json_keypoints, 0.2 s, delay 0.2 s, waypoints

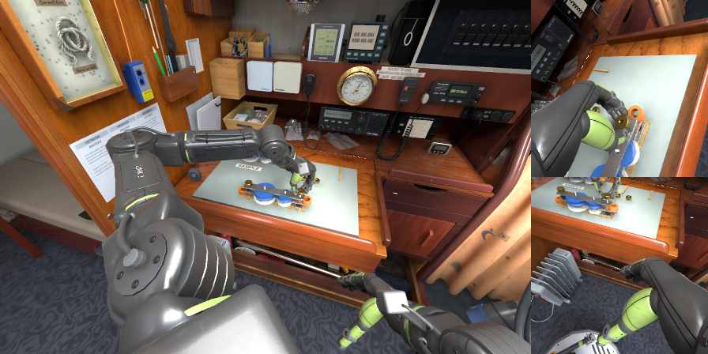R 282 141 63, -42 30 -86, 73 67 -12, 96, tips 15 -12 123, 21 106 124, 4 106 125, -13 107 122, -28 104 102. L 410 445 81, 0 0 -100, -100 -3 0, 17, tips 15 -30 124, 24 -62 126, 6 -63 125, -10 -43 56, -22 -41 51. Base. Head 59 38. Camera 64 77 528, 40 67 -62, 86 -51 0
{"right": {"points": [331.9, 105.0, 166.3, 239.2, 102.2, 70.5, 324.1, 180.0, 56.4], "thumb": [15.0, -12.0, 123.1], "index": [21.1, 105.7, 124.2], "middle": [4.0, 106.3, 125.3], "ring": [-12.5, 106.7, 121.6], "little": [-28.1, 104.4, 102.2]}, "left": {"points": [410.3, 444.2, 201.5, 391.7, 444.1, 81.5, 428.7, 445.1, 81.5], "thumb": [14.7, -30.3, 124.2], "index": [23.8, -61.8, 125.6], "middle": [5.7, -62.8, 124.9], "ring": [-9.7, -43.0, 55.6], "little": [-22.1, -41.5, 50.9]}, "base": [0.0, 0.0, 0.000], "head": [1.037, 0.672]}

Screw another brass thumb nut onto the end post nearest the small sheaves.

{"right": {"points": [331.5, 104.6, 166.2, 238.8, 102.6, 70.5, 324.3, 179.7, 56.4]}, "left": {"points": [409.9, 444.5, 195.5, 399.2, 444.2, 75.5, 421.2, 444.9, 75.5], "thumb": [16.6, -43.1, 120.5], "index": [22.4, -53.7, 122.9], "middle": [5.6, -58.0, 123.0], "ring": [-9.8, -42.6, 55.7], "little": [-21.6, -41.1, 50.9]}, "base": [0.1, -0.1, 0.000]}
